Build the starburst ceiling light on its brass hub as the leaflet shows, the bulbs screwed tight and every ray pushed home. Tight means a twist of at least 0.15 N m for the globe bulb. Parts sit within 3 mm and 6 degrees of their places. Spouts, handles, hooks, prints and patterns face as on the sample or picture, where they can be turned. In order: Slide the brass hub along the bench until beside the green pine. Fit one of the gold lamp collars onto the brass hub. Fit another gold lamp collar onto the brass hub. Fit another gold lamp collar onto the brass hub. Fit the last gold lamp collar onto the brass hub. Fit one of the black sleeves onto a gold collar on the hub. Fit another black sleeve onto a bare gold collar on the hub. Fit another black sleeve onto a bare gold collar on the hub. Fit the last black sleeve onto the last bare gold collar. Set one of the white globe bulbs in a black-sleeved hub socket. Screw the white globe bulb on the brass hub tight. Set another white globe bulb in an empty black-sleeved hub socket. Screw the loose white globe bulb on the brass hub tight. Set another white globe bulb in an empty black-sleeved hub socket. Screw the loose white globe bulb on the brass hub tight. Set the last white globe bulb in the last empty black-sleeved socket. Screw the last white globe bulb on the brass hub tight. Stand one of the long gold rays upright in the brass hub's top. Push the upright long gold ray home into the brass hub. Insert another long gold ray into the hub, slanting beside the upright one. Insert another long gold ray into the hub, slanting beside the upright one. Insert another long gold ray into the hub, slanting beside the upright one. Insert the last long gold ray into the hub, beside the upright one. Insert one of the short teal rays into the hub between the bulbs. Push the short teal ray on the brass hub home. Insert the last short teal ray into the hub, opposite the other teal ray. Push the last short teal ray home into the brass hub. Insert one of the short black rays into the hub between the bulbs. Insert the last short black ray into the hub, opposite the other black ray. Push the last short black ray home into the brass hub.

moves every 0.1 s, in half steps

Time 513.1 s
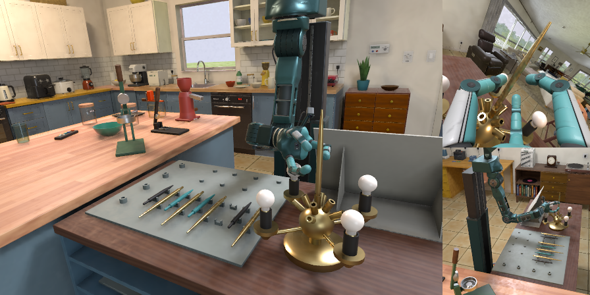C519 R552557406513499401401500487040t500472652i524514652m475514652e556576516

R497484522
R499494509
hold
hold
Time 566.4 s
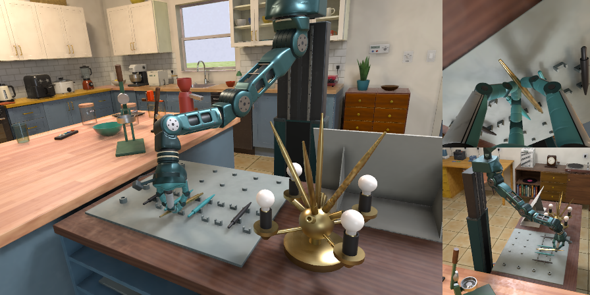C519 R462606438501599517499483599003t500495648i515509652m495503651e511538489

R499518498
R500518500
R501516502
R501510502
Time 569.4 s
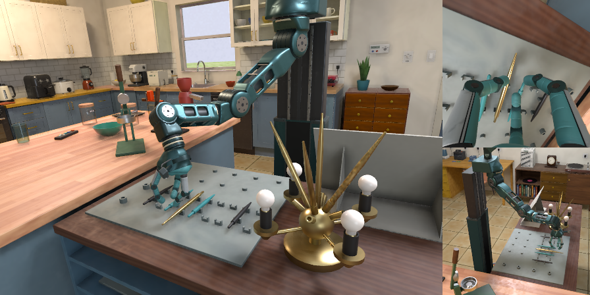C519 R459598440477597499422482560031t500477652i521512653m479512652e510539492

R502526506497468505500
R501534504499482503500
R501526502
hold
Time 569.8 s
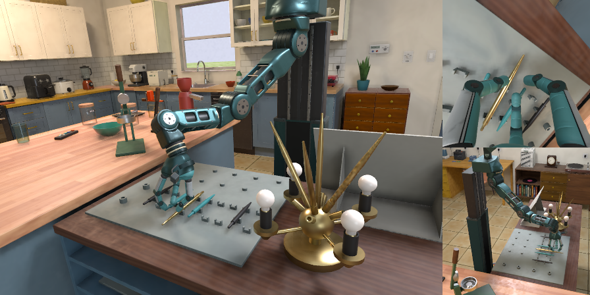C519 R460603440475597494414481547031t500477652i521512653m479512652e511541493

hold
hold
R500506500
R503514501
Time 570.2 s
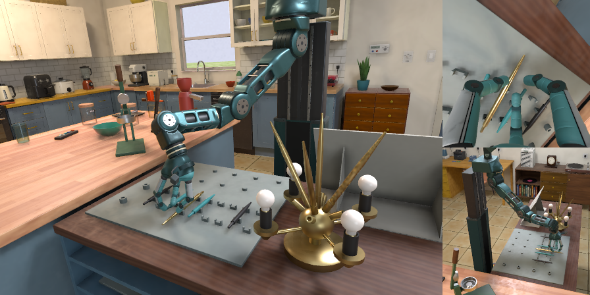C519 R460604441475597494414481548031t500477652i521512653m479512652e511541493

R503520501
R503524501
R501522502500498500500
R500518500
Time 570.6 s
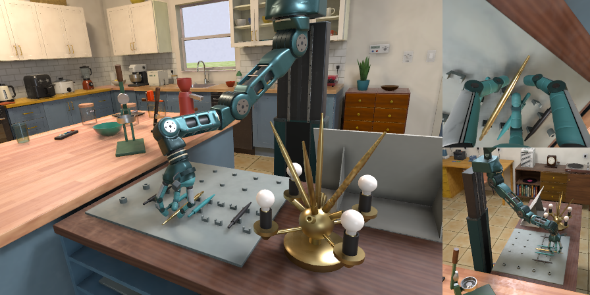C519 R460609441475597494414481547031t500477652i521512653m479512652e511541493

hold
R500502500
hold
hold
Rt500505500i495497500m504498500
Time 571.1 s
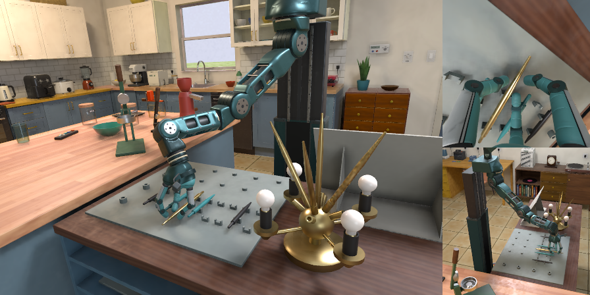C519 R460610441475597494414481547031t500477652i521512653m479512652e510540493

hold
Rt500505500i495497500m504498500
Rt500505500i495497500m504498500
Rt500505500i495497500m504498500
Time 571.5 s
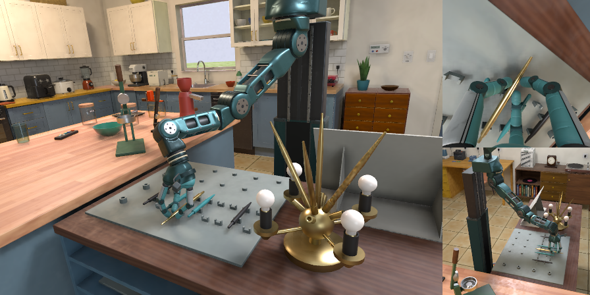C519 R460610441475597494414481547018t500483653i514508653m484509653e510540493

R498500501t500502500i495497500m504498500
Rt500499500i499499500m505497500
hold
Ri500500499m506497499
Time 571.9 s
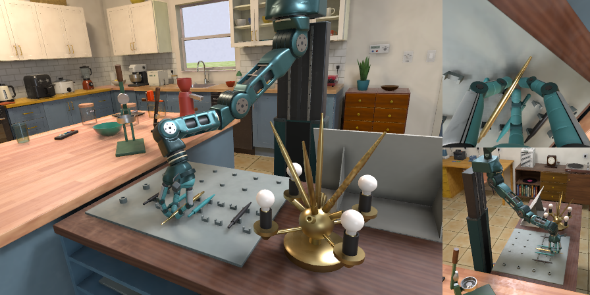C519 R460610441475597494414481547015t500482653i512507653m487507653e510540493

Rm506497499
Rm506497499
R500498500m506497499
R500490500m506496499
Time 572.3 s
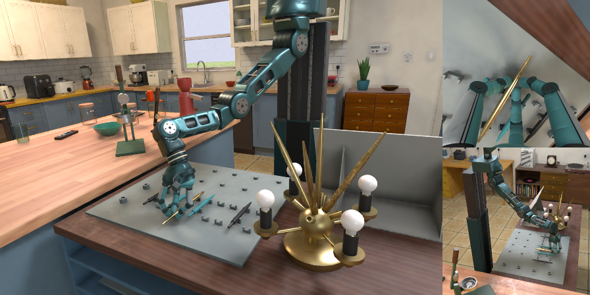C519 R460609441475597494414481547013t500481653i512507652m490506654e510540493

R500478500t500508496i492496496m510494494
R500470500t500522489i477487484m525486481
R500468500t500532480i467481471m535480465
R500480500t500535477i469482470m537479461
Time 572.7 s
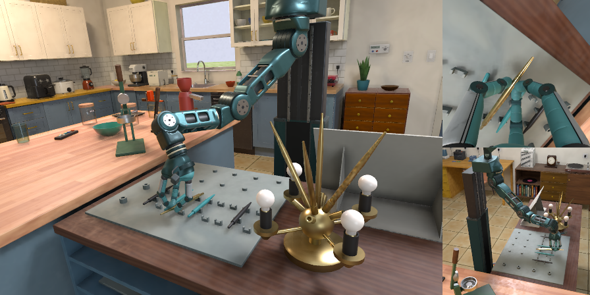C519 R459603441475597493414481547003t500483653i504502648m494504651e511541493

Rm536479462
Rm536479463
hold
hold
R500504500
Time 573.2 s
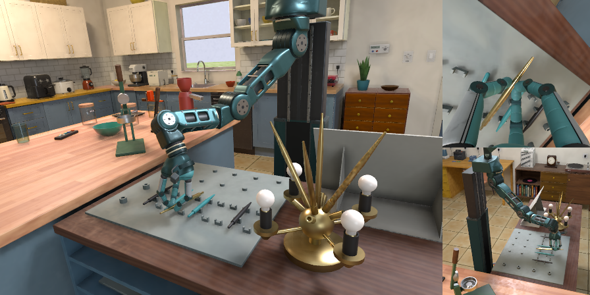C519 R459603441475597494414481547003t500483653i504502648m494503651e511541493

R500508500
R500514500
R500518500
R500520500
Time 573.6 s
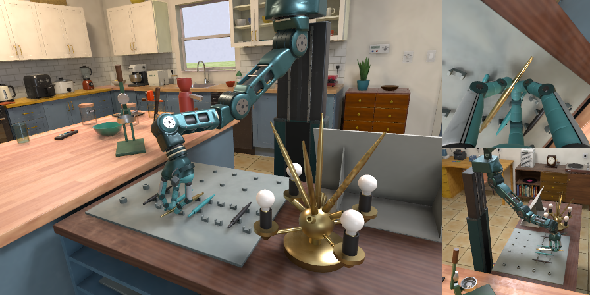C519 R459606441475597494414481547003t500483653i504502648m494503651e510541493

R502518499
R502514499
R500512500
hold
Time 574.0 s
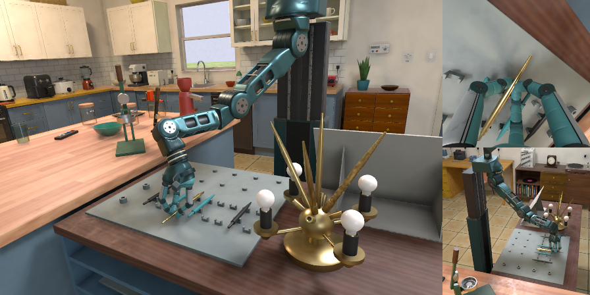C519 R460609441475597494414481547003t500483652i504502648m494503651e510540493

hold
hold
R500488500
R500474500
